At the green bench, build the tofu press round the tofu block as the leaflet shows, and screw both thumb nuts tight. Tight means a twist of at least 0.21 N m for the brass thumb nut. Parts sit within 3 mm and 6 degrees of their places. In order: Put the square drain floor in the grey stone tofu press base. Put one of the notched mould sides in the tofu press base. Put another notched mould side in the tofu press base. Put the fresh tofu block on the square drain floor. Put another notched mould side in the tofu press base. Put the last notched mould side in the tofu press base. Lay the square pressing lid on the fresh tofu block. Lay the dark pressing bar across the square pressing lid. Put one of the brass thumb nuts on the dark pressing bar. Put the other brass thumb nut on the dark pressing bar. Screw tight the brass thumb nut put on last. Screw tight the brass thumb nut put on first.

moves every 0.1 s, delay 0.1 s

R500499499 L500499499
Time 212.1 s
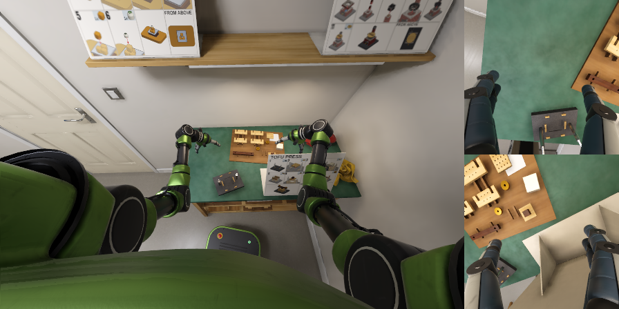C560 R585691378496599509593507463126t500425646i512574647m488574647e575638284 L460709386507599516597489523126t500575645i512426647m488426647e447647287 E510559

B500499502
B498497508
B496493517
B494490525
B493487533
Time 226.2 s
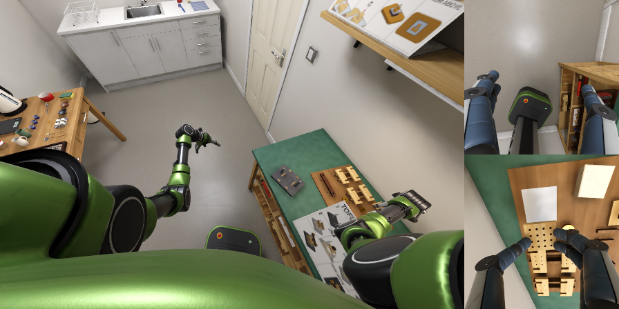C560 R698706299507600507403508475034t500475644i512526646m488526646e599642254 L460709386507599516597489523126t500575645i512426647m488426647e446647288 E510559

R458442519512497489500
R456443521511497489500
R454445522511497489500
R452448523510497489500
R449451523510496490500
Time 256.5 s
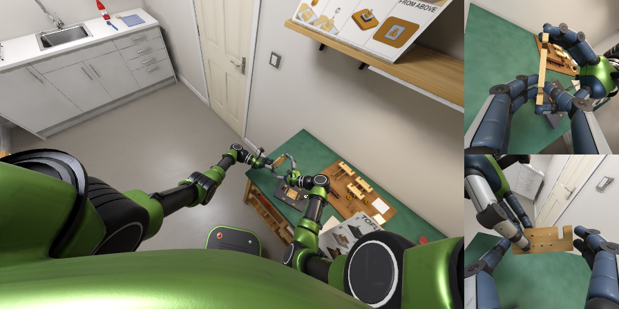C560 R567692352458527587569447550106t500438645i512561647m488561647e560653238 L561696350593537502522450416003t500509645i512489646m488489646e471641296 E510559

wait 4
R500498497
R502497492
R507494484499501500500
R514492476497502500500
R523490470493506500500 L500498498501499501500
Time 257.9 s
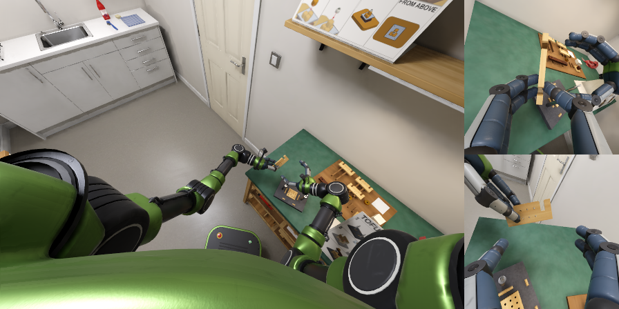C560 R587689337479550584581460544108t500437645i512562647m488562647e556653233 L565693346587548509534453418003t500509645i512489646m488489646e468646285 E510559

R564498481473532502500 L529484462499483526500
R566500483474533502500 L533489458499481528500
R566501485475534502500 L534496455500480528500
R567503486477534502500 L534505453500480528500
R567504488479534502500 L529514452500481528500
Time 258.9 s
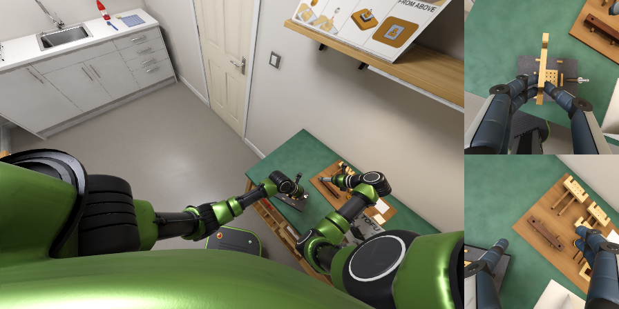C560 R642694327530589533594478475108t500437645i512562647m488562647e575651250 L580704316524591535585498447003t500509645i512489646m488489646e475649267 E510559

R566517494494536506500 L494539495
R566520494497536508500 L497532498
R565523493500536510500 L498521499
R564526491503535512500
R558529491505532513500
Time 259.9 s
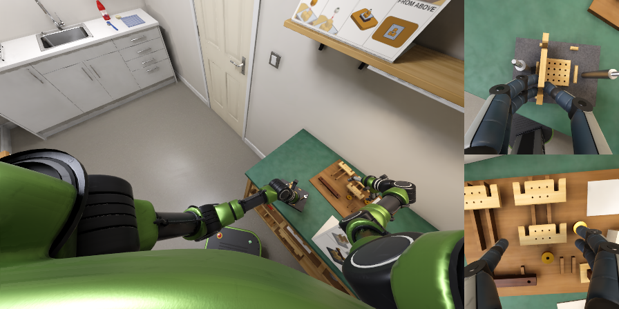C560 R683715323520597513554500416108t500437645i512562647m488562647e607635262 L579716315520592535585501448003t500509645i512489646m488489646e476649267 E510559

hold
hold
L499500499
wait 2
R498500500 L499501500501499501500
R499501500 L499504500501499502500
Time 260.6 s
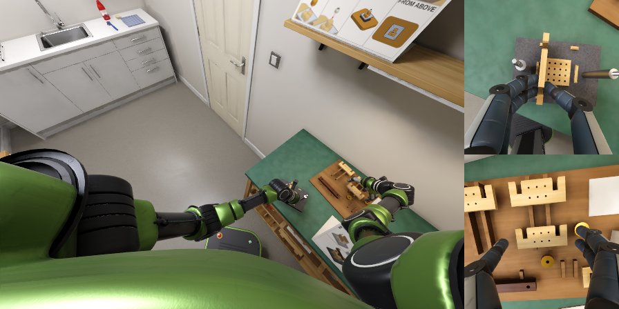C560 R683716323521597513554500416108t500437645i512562647m488562647e608635262 L579717315520591535586501448003t500509645i512489646m488489646e476649267 E510559

R499503500 L499505500
R499504499 L499506500
R498505499 L500505500
R498506499 L500504500501500500500
R499506499 L500503500
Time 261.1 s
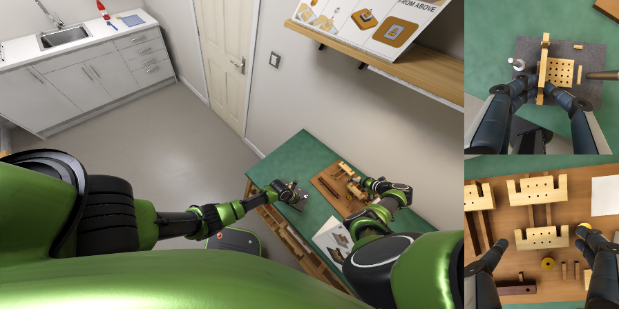C560 R683718323521597513554500416108t500437645i512562647m488562647e609634263 L579719315518592536586503449003t500509645i512489646m488489646e477648268 E510559

R499506499 L499502500502500499500
R499506499 L499502499503500498500
R498506499 L499502499503500498500m500511495
R498506499 L499503499503500498500
R499506499 L499502499503500498500
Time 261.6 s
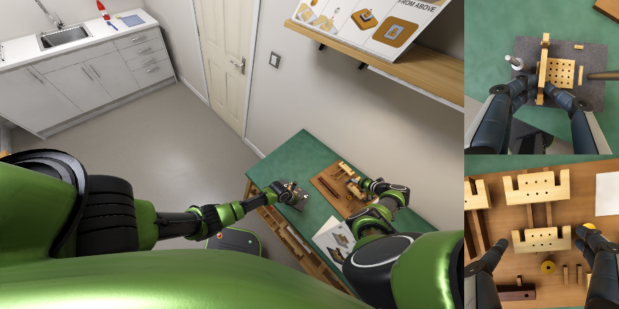C560 R683721323521597513554500416108t500437645i512562647m488562647e611632264 L579720316520590539586503449003t500509645i512489646m488490646e477648267 E510559

R499504499 L498502499
hold
R498501499
hold
hold
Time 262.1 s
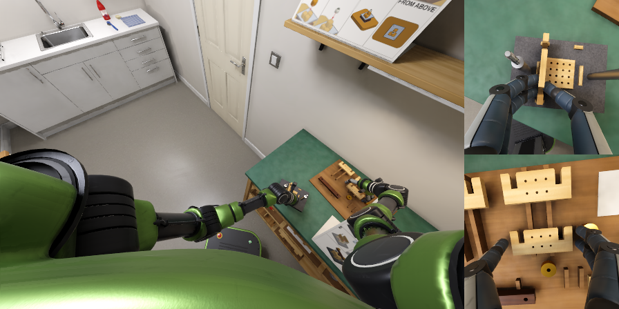C560 R684722323521597513554500416107t500437645i512561647m488562647e612631264 L579721315521589541586503449003t500509645i512490646m488490646e476649267 E510559

hold
hold
Ri500501499
hold
Ri500502499
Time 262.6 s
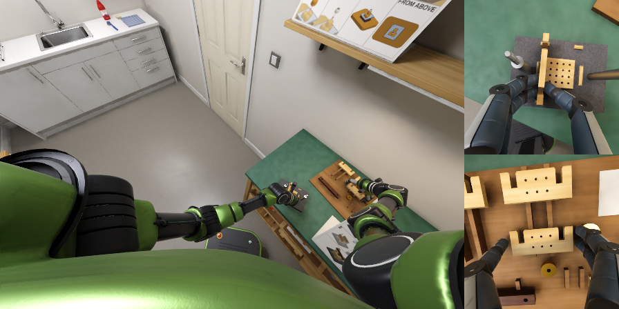C560 R683723323521597513554500416107t500437645i512561646m488562647e612631264 L579721315521589540586503449003t500509645i512489646m488490646e476649267 E510559

hold
hold
hold
hold
Ri500501500 E497500
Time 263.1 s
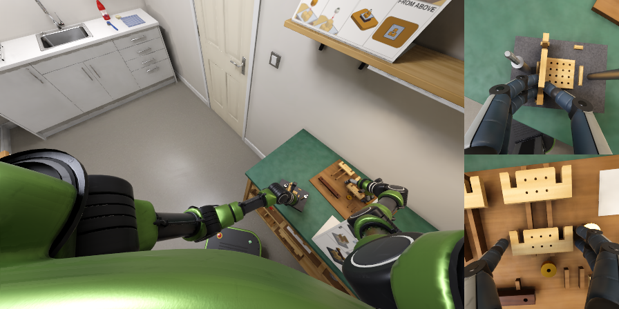C560 R683723323521597513554500416107t500437645i512561646m488562647e612631264 L579721315521589541586503449003t500509645i512490646m488490646e476649267 E510559

E482499
Ri500501501 E454499
E421497
E389497
E366496
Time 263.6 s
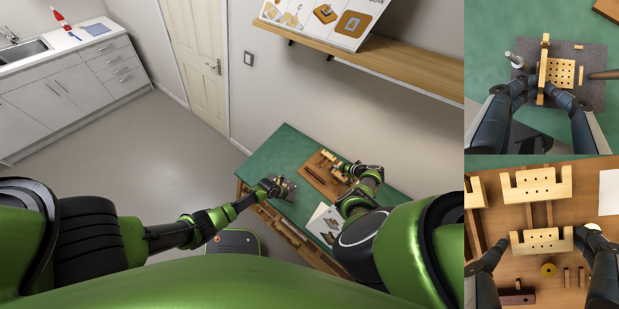C559 R653723368517597518574500433108t500437645i512562647m488562647e600632292 L555721333509589545596503474003t500509645i512490646m488490646e468649258 E495559

E354495
E355495
Lt500490496 E369496
E395497
Ri500500499 E430498
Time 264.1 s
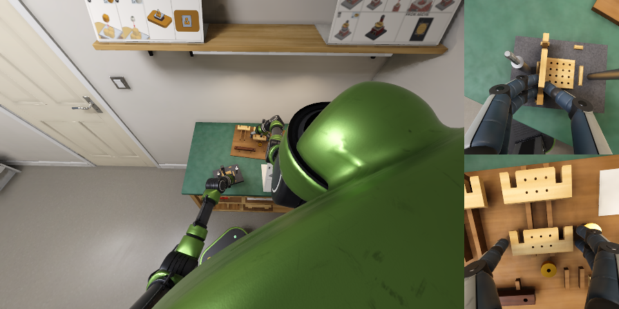C558 R527723433501597524600500499108t500437645i512562647m488562647e537632341 L476721342478589540590503544003t500509645i512490646m488490646e460649229 E454558

hold
hold
hold
hold
hold
hold
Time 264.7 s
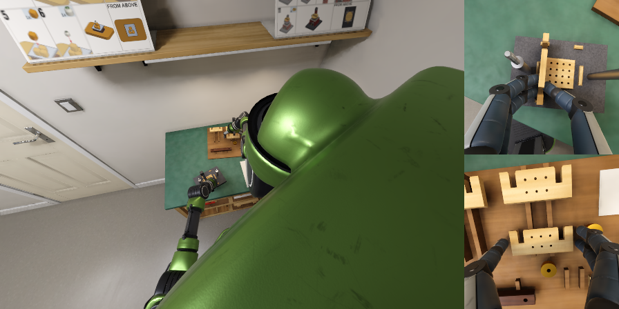C558 R501723435497597524599500512107t500437645i512561646m488562647e523632345 L462721338473589536583503555003t500509645i512490646m488490646e461649224 E446557

Rt500501500i500498500m500499500
Rt500505500i500494500m500495500 Lt500495498i500505498m500505498
Ri500494500 Lt500501500i500499500m500499500
Rt500505500i500494500m500495500 Lt500502500i500498500m500498500
Rt500505500i500494500m500495500 Lt500503500i500497500m500497500
Rt500506500i500494500m500495500 Lt500504500i500497500m500497500
Rt500502500i500498500m500495500 Lt500509500i500494500m500494500
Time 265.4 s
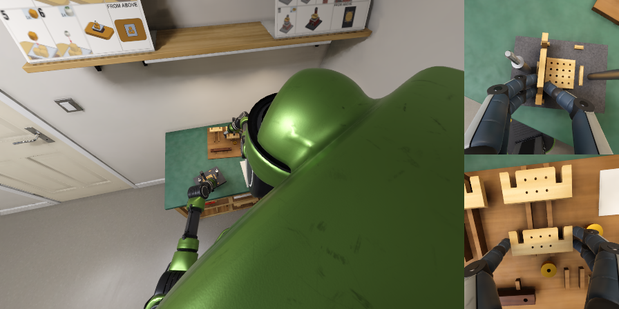C558 R501723435497597524599500512093t500444645i512554646m488555647e523632345 L462721338473589536583503555008t500511645i512486646m488486646e461649224 E446557

Ri500498501m500499500 Lt500510501m500496500
Rt500506501i500494501m500496501 Lt500510501i500497500
Rt500511501i500491501m500493501 Lt500508501
Rt500514501i500489501m500491501 Lt500507501
R500495499 L500497499
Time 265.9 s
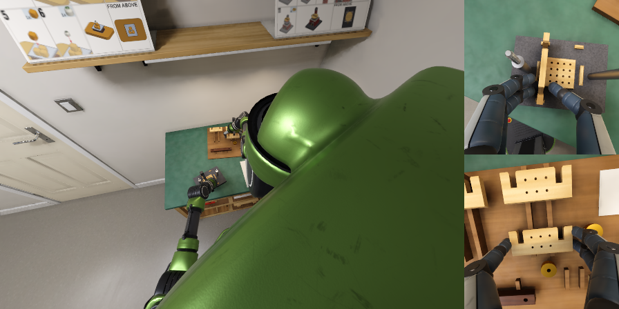C558 R501723435497597524599500512091t500445645i512553646m488554647e523632345 L462721338473589536583503555021t500521645i512482646m488482646e461649224 E446557

R500489499 L500491499
R498478497500498499500i500489500m500491500 L500480499t500502501
R496466494500495496500 L501467499t500497500
R490455487502487493500 L500456500500504499500t500495500
R483448478504479490500 L498447502500510499500
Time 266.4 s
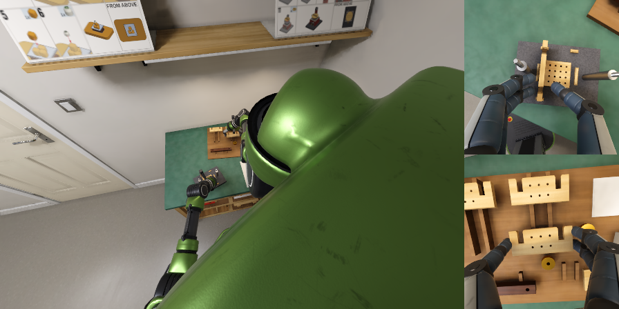C558 R500714433499597525599497517091t500445645i512553646m488553647e522636339 L462713338473589537584503554022t500522646i512482646m488482646e461650221 E446557

R477446468508471490500 L495441506501519497500
R473446461512467492500 L493436511502528496500
R472448455516465497500 L491433517506534494500
R472449453520464502500 L490432522510538493500
R473450452522465506500 L490433526516538491500
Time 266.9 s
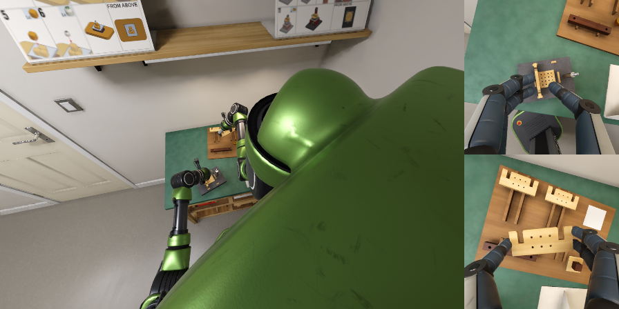C558 R490693420493591540582482554091t500445645i512553646m488553647e520646321 L460689343493588547598496522020t500519646i512482646m488482646e457648227 E446557

R474450452525466509500 L491434528520537490500
R475451453527468512500 L491437529524534489500
R476452455529469514500 L491439530527532489500
R477453457530470515500 L491442530530529489500
R478453460531472515500 L492443530532526489500
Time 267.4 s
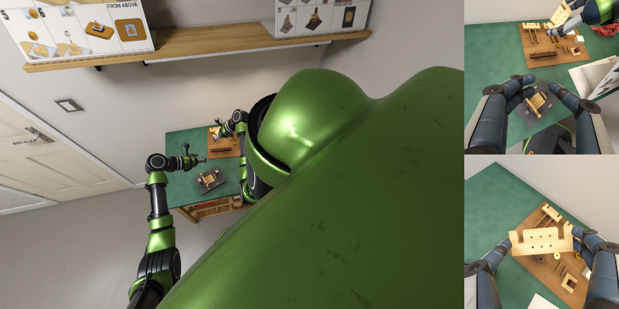C558 R480674402458568560556468576091t500445645i512553646m488553647e523653299 L458663356531567567595485471020t500519646i512482646m488482646e447641241 E446557

R480453463532474515500 L492446529533523489500
R481453465534475516500 L493449527534521489500
R483453468535476516500 L494457523531517490500
R484454470535477516500 L496466517525513493500
R485454473535479515500 L497478510516508495500
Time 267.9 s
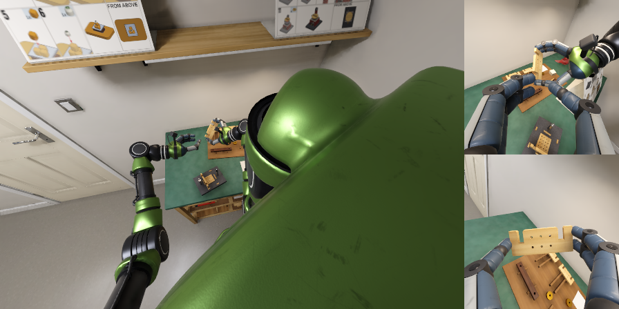C558 R471655389426527561539444573091t500445645i512553646m488553647e525654285 L456644367558530576580492441020t500519646i512482646m488482646e439630254 E446557

R486456475535481515500
R488462479531484513500
R491471484525488510500 L501498499501500500500
R494481489516492507500
R497490494509496504500
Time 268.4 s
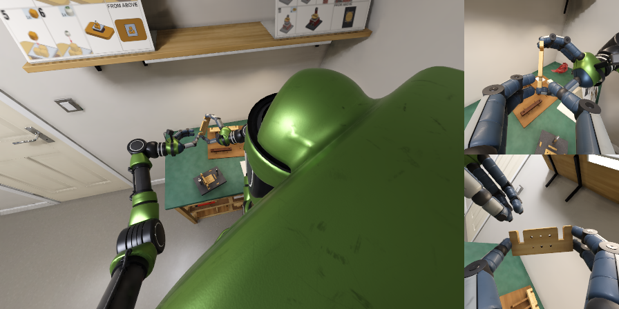C558 R467640381413492548537425555091t500445645i512553646m488553647e525654281 L455641368562523575578495438020t500519646i512482646m488482646e437627256 E446557

hold
R500498498
L500499498
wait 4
L500499497
hold
hold
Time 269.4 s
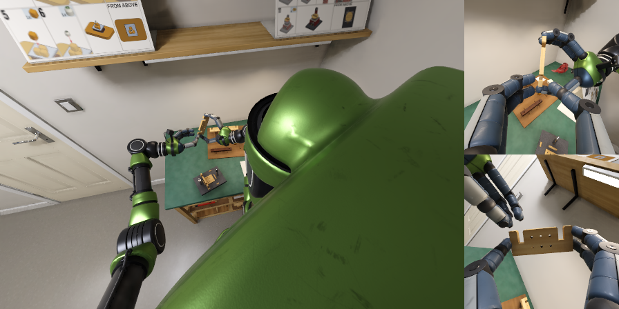C558 R466639381412489546537424553091t500445645i512553646m488553647e525654281 L455641368561523575578495438020t500519646i512482646m488482646e437627256 E446557

hold
L501499499
L503501503501499501500
L506502508
L511504514501498501500
L516505519501499501500
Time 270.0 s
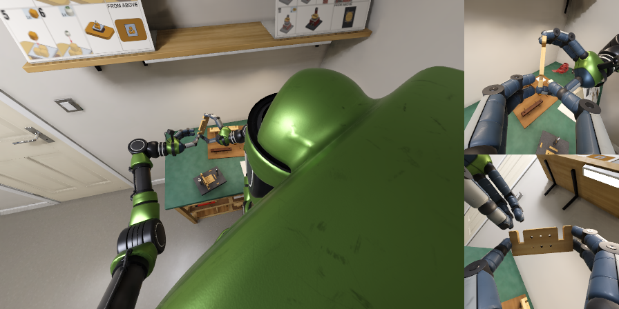C558 R466639381412489546537424553091t500445645i512553646m488553647e525654281 L456642370561523576579496438020t500519646i512482646m488482646e438626257 E446557

L517506519
L515505517
L510503511
hold
hold
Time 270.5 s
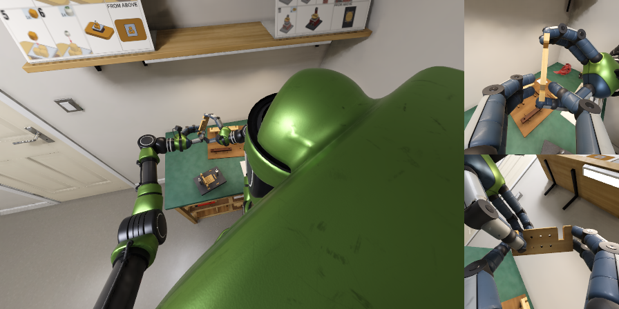C558 R466639381412489546537424553091t500445645i512553646m488553647e525654280 L461644377560523577579497439020t500519646i512482646m488482646e439621263 E446557

hold
hold
hold
Lt500494500i500504500m500504500
hold
